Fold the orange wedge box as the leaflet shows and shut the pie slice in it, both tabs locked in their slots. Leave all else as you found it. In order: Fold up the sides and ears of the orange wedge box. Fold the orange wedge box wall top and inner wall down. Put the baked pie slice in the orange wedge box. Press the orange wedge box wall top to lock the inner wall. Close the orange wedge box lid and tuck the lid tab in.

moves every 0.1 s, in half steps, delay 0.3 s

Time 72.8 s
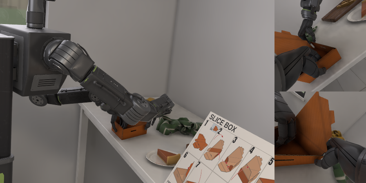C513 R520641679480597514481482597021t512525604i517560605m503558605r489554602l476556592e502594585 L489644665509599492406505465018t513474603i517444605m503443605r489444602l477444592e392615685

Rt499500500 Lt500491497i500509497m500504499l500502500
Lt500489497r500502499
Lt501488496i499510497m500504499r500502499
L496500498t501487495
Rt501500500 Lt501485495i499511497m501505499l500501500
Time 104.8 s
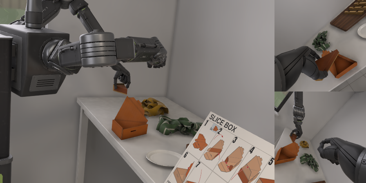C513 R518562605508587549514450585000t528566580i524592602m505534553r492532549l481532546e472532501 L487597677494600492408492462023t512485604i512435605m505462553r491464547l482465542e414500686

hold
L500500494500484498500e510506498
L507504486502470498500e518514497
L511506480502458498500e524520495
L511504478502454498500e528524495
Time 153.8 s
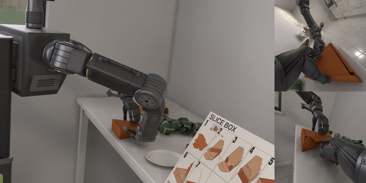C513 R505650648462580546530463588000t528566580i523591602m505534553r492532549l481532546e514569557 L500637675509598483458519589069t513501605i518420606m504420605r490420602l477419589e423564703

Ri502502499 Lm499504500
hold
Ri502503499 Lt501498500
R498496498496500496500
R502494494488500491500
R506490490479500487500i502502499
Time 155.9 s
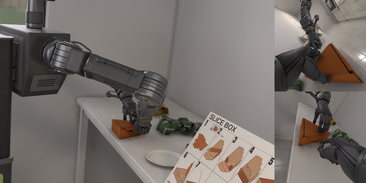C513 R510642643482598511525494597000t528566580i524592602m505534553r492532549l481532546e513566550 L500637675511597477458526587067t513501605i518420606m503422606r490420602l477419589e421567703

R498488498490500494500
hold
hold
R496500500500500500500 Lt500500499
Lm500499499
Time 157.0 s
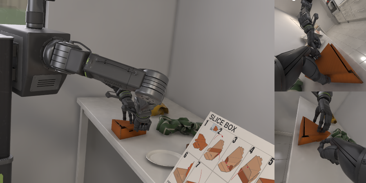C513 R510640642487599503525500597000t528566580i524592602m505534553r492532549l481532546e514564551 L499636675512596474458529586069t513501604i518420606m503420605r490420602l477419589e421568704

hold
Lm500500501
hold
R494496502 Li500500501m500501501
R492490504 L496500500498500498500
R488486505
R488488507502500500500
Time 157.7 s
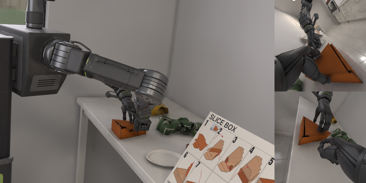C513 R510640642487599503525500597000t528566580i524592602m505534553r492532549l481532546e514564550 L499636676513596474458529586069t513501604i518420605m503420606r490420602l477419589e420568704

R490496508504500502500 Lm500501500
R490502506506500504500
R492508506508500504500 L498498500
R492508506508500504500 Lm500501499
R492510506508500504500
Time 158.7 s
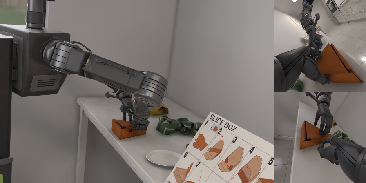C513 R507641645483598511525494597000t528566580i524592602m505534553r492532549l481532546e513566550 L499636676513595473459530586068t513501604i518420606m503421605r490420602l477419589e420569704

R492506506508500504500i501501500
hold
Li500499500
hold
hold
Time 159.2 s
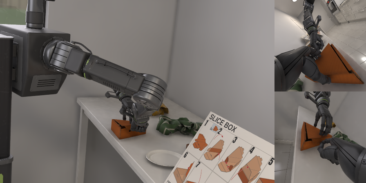C513 R506642646479596516526489596000t528566580i524592602m505534553r492532549l481532546e513568550 L499636676513595473459530586069t513502604i518421605m503420605r490420602l477419589e420569704

R494498504i501502500
R492500506
R492500508i501502499 Lt500499500
Ri502503498 Lm500500501
R494498504
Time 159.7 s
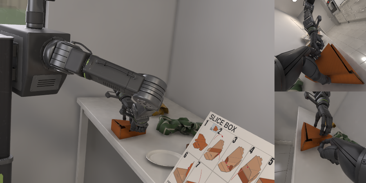C513 R506642646479596517526489596000t528566580i524592603m505534553r492532549l481532546e513569550 L499636676513595473459530586069t513502604i518420605m503420605r490420602l477419589e420569704

R494498504i502503499 L498500498502500502500
R494500504500498500500i502503499 L498500498504500502500t500498500
R494502504 L498502498506500502500
R494504504 L496502498506500502500
R494504504i502504498 L496502498506500504500t500497501m500499500
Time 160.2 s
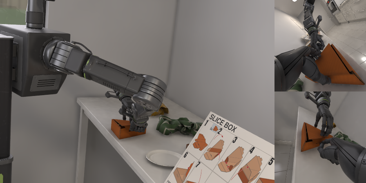C513 R505643647479596516526489596000t528566580i524591603m505534553r492532549l481532546e513569551 L499636676513596474459529586070t512502604i518420605m503421606r490420602l477419589e420568704

L498502498508500504500
R492500502 L498502498508500504500
R492500504i503505498 L498504496510500504500
L498504496510500504500t501497500
Ri503504498 L498504496510500504500
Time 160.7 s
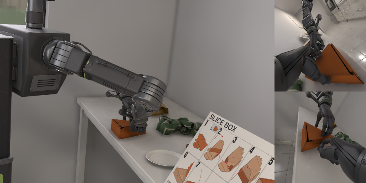C513 R505643647479596516525489596000t528566580i523591602m505534553r492532549l481532546e513570551 L499636676511597478458525587069t512502605i518420605m504420605r490420602l477419589e421567704

R494496504i504505497 L498504496508500504500
hold
R494496506
R492498506i505504498 Lm499499501
R492500506
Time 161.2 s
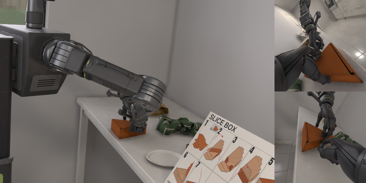C513 R504644648479596516526490596000t528566580i523591602m505534553r492532549l481532546e513570552 L499637675508598483457519588069t513501604i518420605m504420605r490420602l477419589e422564703

R490502506
R490502506 Lm498498501
Ri506506498 Lt501497501
Ri507506498
hold
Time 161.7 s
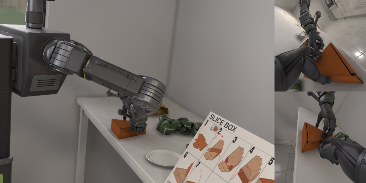C513 R504644648479596517526489596000t528566580i522590602m505534553r492532549l481532546e512571552 L499637675508598483457519588069t512502604i518420605m504421605r490420602l477419589e422564703

Ri507507497 Lt502495501
R496500502 Lt502494501m499498502
R498500500i507508497
R500498496i507508497 Lm499497502
R502498494i507509496 Lt503493501
R504498492504498502500
R507498488508498504500i506507496 Lm499498500
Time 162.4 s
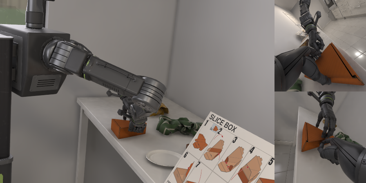C513 R504644648479596517526489596000t528566580i524591603m505534553r492532549l481532546e512571552 L499636675508598483457519588070t512503604i518420605m503420606r490420602l477419589e422564703

R511500484514498507500i505507496
R515502483518498509500
R517504479520500511500
R521504477520500511500i499500500 Lm499501501
R517502481514502507500i495495503 L496504500t501498500m500502501
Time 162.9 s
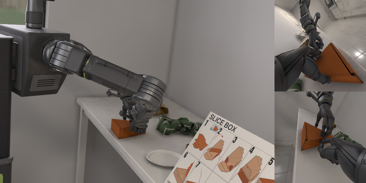C513 R505644646476595521525486596000t528566580i529596600m505534553r492532549l481532546e512569550 L499637676508598483457519588069t513500605i518420605m503418605r490420602l477419589e423564703

Ri494494503 Lm500503501
Ri496495502 Lt500499500m500504501
hold
Lt500500499m501505500
Lm501506500
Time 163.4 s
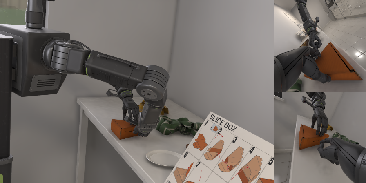C513 R509645643471591530527477594000t528566580i525594601m505534553r492532549l481532546e515561553 L499637675508598483457519588068t514499605i518420605m502417605r490420602l477419589e423564703

R500492496502498500500 L498502500t500503500i500498500m501503500r500498500l500498499
R508478490504498502500e506464508 L496496502t499504501m501503501
R517464483504498502500e506452506 L496490504t499505500i500497500m501501501r500496500l500497499
R519456477504498504500e504446500 L496484504t499504500i500497500m501500501l500497498
R515448469502498502500e499446482 L498476506t500505499i500496500m500496500r500495500l500496498
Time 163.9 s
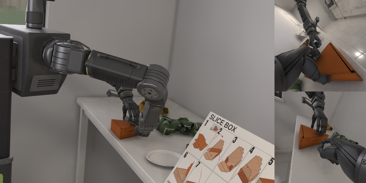C513 R509643642471590531526476594000t528566580i524592602m505534553r492532549l481532546e515559553 L499637675508598483457519588072t513502605i518418605m503418605r489418602l477419589e423564703

R510438460498498500500e492442466 L498466508m500495499
R504432454496498498500e484448445 L495460512i500498500m500495500r500497500l500498499
R500432454494498498500e479464437 L493458512m500497500
R498436456e473478429 L489462512
R498438458496500498500e469488427 L489464512
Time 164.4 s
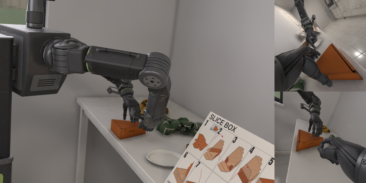C513 R513633636470590532525476594000t528566580i524592602m505534553r492532549l481532546e514548547 L499632677508598484457518589081t513508604i518413605m504414605r489412602l477414587e422561704

R498434454496500498500e462498418 L483456515
R498426450496500498500e452508410 L477438523
R500424446494500496500e446520411 L469424529
R500442456 L460404534
R499464474496502498500 L454392540500500500500
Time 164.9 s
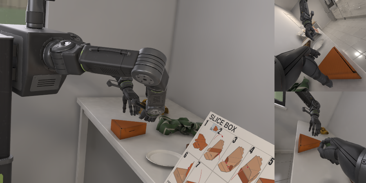C513 R513619626471591530524477594000t528566580i524592602m505534553r492532549l481532546e507546530 L497623680508598484457518589081t513509604i518412605m504412606r489412602l477415587e419554708

L462412534
L477448521
hold
hold
hold
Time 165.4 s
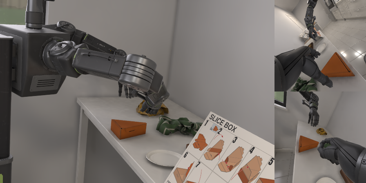C513 R513612621472592528525479595000t528566580i524592602m505534553r492532549l481532546e500549521 L490606686508598484457518588081t513509604i518412605m504412606r489412602l477415587e409543714

hold
L496498500
hold
L496498502
R496496500
hold
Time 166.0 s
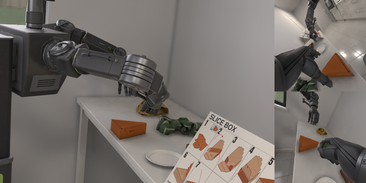C513 R513612621472592528525479595000t528566580i524592602m505534553r492532549l481532546e500549521 L490605687508598484457518588081t513509604i518412605m504412606r489412602l477415587e409542714

hold
hold
hold
hold
hold
hold
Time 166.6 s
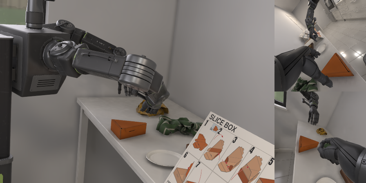C513 R513611621472592528525479595000t528566580i524592602m505534553r492532549l481532546e500549521 L490605687508598484457518588081t513509604i518412605m504412606r489412602l477415587e409542714

hold
hold
hold
hold
hold
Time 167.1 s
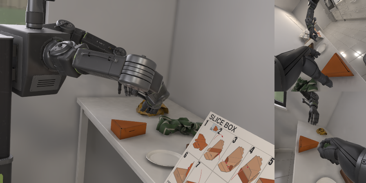C513 R513611621472592528525479595000t528566580i524592602m505534553r492532549l481532546e500549521 L490605687508598484457518588081t513509604i518412605m504412606r489412602l477415587e409542714

done
